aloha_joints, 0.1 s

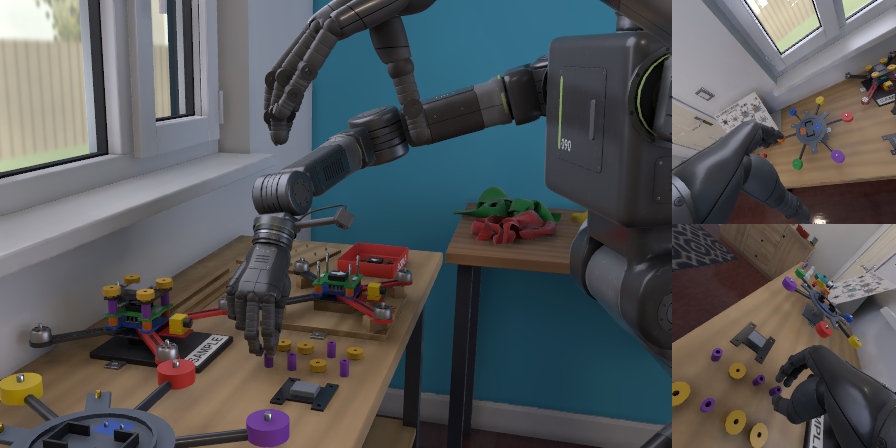R joints 75 18 -91 74 87 -43 -19, 524 37 795, -1 0 -100, 33 94 0, 17, tips 16 32 124, 23 64 125, 6 65 125, -10 41 65, -21 39 59. L joints 96 75 -59 108 81 -90 30, 450 386 1136, 0 0 -100, -100 0 0, 96, tips 15 12 123, 21 -106 124, 4 -106 125, -13 -107 122, -28 -104 102. Torso joints 276. Camera 509 978 1194, -8 -97 -23, -100 8 2
[1.678, 1.307, -1.035, 1.878, 1.419, -1.579, 0.530, 1.00, 0.015, 0.012, 0.123, 0.021, -0.106, 0.124, 0.004, -0.106, 0.125, -0.013, -0.107, 0.122, -0.028, -0.104, 0.102, 1.302, 0.318, -1.585, 1.287, 1.517, -0.756, -0.338, 0.18, 0.016, 0.032, 0.124, 0.023, 0.064, 0.125, 0.006, 0.065, 0.125, -0.010, 0.041, 0.065, -0.021, 0.039, 0.059, 0.276]

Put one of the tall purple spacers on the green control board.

[1.678, 1.307, -1.035, 1.878, 1.419, -1.579, 0.530, 1.00, 0.015, 0.012, 0.123, 0.021, -0.106, 0.124, 0.004, -0.106, 0.125, -0.013, -0.107, 0.122, -0.028, -0.104, 0.102, 1.281, 0.309, -1.586, 1.266, 1.511, -0.741, -0.354, 0.22, 0.015, 0.029, 0.125, 0.023, 0.066, 0.126, 0.006, 0.066, 0.126, -0.010, 0.040, 0.066, -0.021, 0.039, 0.060, 0.276]
